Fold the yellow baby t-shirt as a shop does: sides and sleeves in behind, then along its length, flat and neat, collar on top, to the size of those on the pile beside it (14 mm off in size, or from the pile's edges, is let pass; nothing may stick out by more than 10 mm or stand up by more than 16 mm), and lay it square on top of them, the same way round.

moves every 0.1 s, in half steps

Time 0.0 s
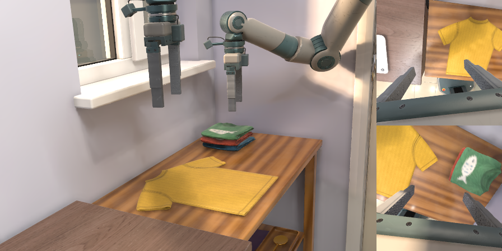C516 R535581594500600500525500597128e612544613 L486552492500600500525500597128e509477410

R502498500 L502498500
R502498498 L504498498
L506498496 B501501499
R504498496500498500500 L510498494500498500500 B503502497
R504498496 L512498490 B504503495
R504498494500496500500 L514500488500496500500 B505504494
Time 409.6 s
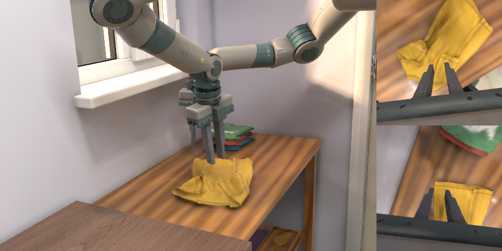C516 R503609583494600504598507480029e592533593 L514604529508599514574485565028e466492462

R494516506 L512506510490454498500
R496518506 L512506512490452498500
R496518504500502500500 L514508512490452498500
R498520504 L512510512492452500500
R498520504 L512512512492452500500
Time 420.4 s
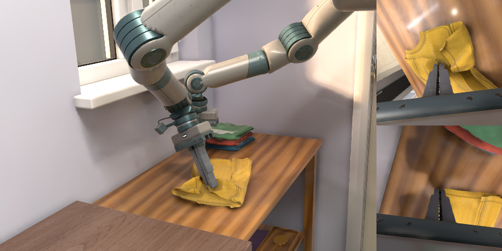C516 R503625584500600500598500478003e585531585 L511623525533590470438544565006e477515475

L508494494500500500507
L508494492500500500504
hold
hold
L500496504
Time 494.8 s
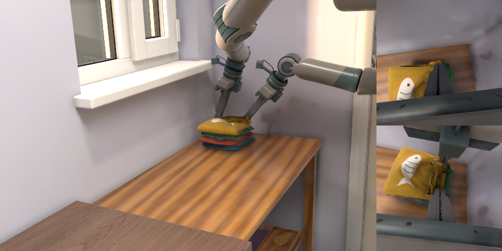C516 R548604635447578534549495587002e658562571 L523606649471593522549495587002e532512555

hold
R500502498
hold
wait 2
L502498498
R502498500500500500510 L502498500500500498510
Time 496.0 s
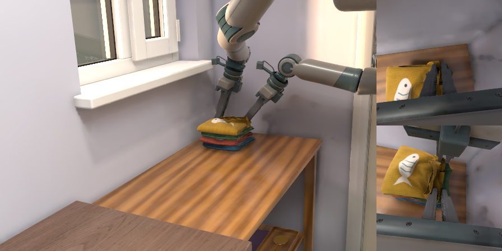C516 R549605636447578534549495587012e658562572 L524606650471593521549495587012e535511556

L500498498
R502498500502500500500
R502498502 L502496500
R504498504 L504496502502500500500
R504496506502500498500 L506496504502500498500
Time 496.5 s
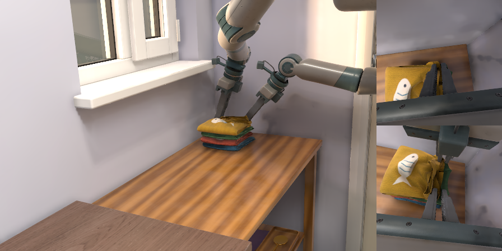C516 R549605636447578535549494587012e659562572 L524606651471593522549494587012e535511557

R506496506504500498500 L506496506504500498500
R506496506 L506496506504500498500
R506494508506500498500 L506494508506500498500
R506494510506500496500 L508492508506500496500
R508492510506500496500 L508492510506500496500
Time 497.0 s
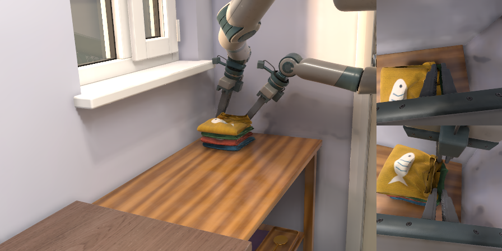C516 R550604639449577537549490587012e659562573 L525606653473593525549491587012e535511557

R508492512506500496500 L508490510506500496500
R510490512508500496500 L508490510508500496500
R510488514508500494500 L510486510510500494500
R510486510508500494500 L508486508
R508484508508500496500 L508484506508500496500
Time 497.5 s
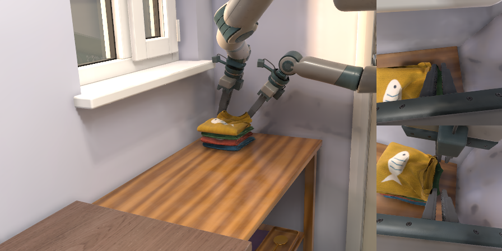C516 R552603641451577541548485586012e660561574 L527604655475592530548485586012e533511556

R508484504 L508482504506500496500
R508480502506500498500 L508478500e488506492
R508478498 L506476498504500498500e486504492
R508474496 L506474494
R508472494 L506472494
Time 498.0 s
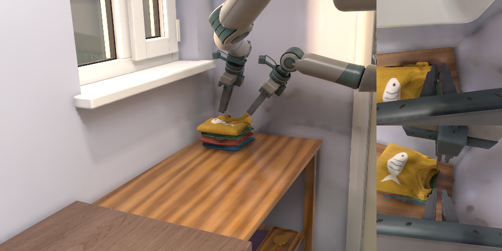C516 R554599642452576543548481586012e661561574 L528600656477592533548482586012e530512554

R508470494 L508470492
R508472490 L506470492
R506470488 L504470488498500500500
R506472484498500500500 L504468486
R504470484496500502500 L504468484496500502500
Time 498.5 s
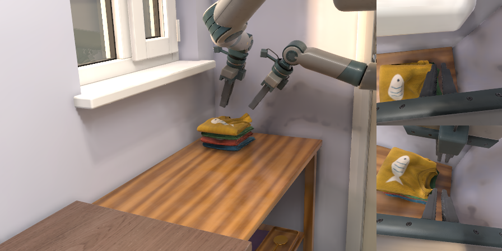C516 R555593640452576543548482586012e662561574 L530594655477592532548482586012e525511553

R505474482 L502470484496500502500
R504476484496500502500 L502474484494500504500
R504478484496500502500 L502476484
R502480486496500502500 L502478486496500502500
hold
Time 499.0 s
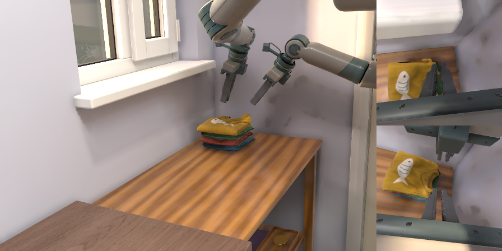C516 R556589638451577541548485586012e662561574 L530589652475592529548486586012e522509553

R500492492498500502500
hold
hold
R500498498
hold
L500500496500500500503
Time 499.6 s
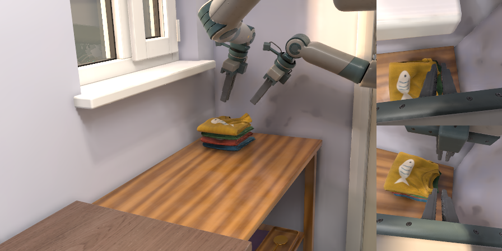C516 R556588637450577540548486586012e663561574 L530589652475592529548486586012e522509553

R502500496 L502504498
R504504494 L504510500502500500494
R508506492502500502500 L506516500
R510508492 L506520500502500498500
R512510492502500502500 L506524502502500498500
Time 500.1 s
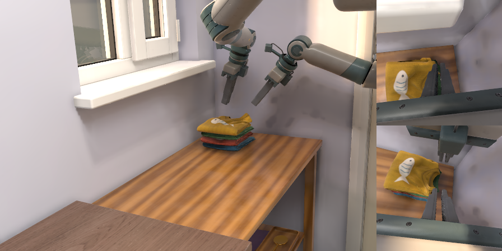C516 R558590637450576541549486586012e664561573 L531592653476592529548485586007e524510553

R512514490502500502500 L506526502504500498500
R512516490 L504528502
R512516490502500502503 L504530500504500498493
R510516490502498504500 L504532498
R512518490502498504494 L504534498
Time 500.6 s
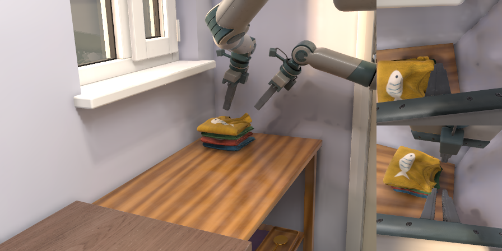C516 R560593635448575541548486586012e668561570 L532599653477592531548483586000e527512553

R510518492 L504532498
R510518490502500502500 L502530498502500500500
R508518490502500502500 L500530496
R506516490502500504500 L500528496504500498500
R506514492 L500526496
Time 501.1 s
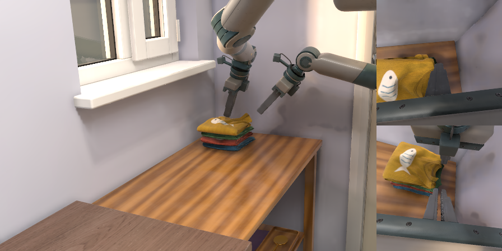C516 R562597634446573542548486586008e672561567 L532605654477592532548482586000e531514553

R506514492502500502500 L500522496
R506512494 L500518498
R502508494 L502512498
hold
hold
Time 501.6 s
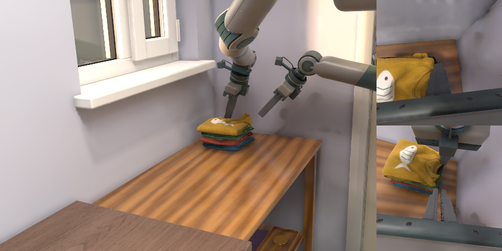C516 R563600633446573542548486586008e674561565 L532609654478592533548481586000e533516553

R500498498
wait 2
L500492498
L500488498
L500482500
L500480500
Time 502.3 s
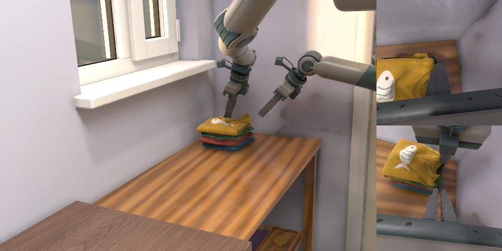C516 R563600633446573542548486586008e674561565 L532608654477592533548481586000e533515553

L500478500
L500478496
L504478490498500502500
L508480486e492502494
L508486484498500502500
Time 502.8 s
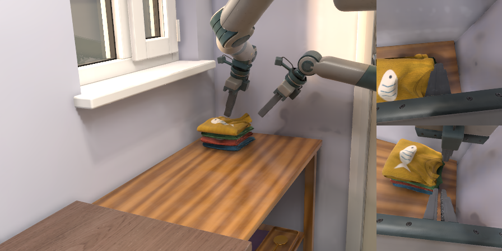C516 R563600633446573542548486586008e674561565 L533604654477592533548482586000e530514553

L507494482496500502500
L506504484
L504512488496500502500
L504516492
L500516494
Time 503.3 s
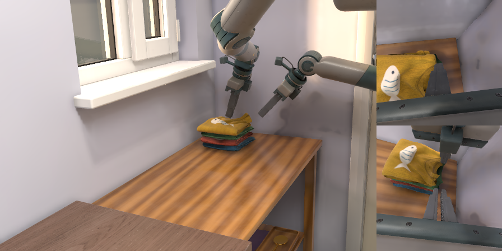C516 R563600633446573542548486586008e674561565 L534605651476592530548484586000e531516552

L500516496
L500514496
L500512496
L500510498
hold
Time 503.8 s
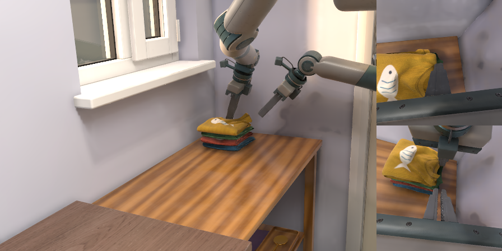C516 R563600633446573542548486586008e674561565 L534608651476592530548485586000e533516553

hold
L500498496
hold
hold
L500500496
L500502496
hold
L500502496
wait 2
L500500496
hold
L498498498
L496498500
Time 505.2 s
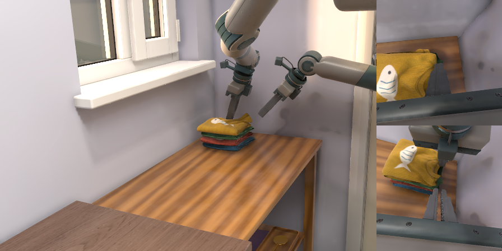C516 R563600633446573542548486586008e674561565 L534609651476592530548485586000e534516553

L496498504
L494498506
L494498508
L494500508
L494500508
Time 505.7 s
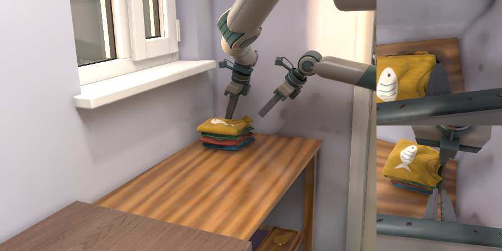C516 R563600633446573542548486586008e674561565 L533609653476592530548485586000e535515554

L494500508
L492500508
L492500508
L492500506
L494500504
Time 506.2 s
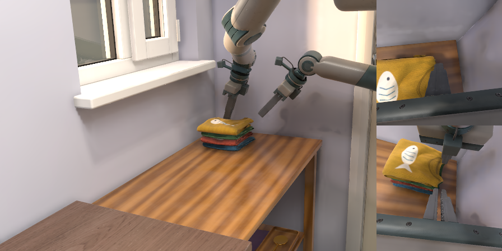C516 R563600633446573542548486586008e674561565 L532609655476592530548485586000e539514556

hold
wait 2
L498498498
L498496498
L498494498
L500492498
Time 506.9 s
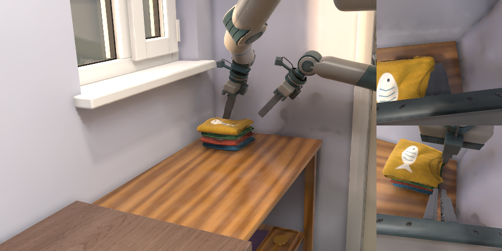C516 R563600633446573542548486586008e674561565 L531609656476592530548485586000e539513557

L500488498
L500482496
L500478496
L500476496
L502472496
